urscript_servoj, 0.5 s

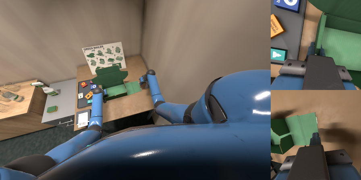R joints 10 18 74 19 -81 -9, 590 -235 56, 24 28 -93, 0 -96 -29, 0. L joints -6 14 73 -3 -63 7, 605 165 23, 41 -1 -91, -1 -100 0, 13. Torso joints 761. Base. Camera 92 -20 869, 47 -15 -87, -30 -95 0
servoj([0.1771, 0.3094, 1.2931, 0.3281, -1.4104, -0.1597]) # right
rq_move(255) # right
servoj([-0.1123, 0.2414, 1.2735, -0.0446, -1.0990, 0.1174]) # left
rq_move(219) # left
set_torso([0.761])
set_base([0.000, 0.000, 0.0000])

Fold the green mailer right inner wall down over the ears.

servoj([0.2243, 0.3468, 1.2169, 0.3516, -1.4276, -0.2067]) # right
servoj([-0.1149, 0.2297, 1.2634, -0.0483, -1.0613, 0.1242]) # left
rq_move(244) # left
set_base([0.000, 0.000, -0.0003])
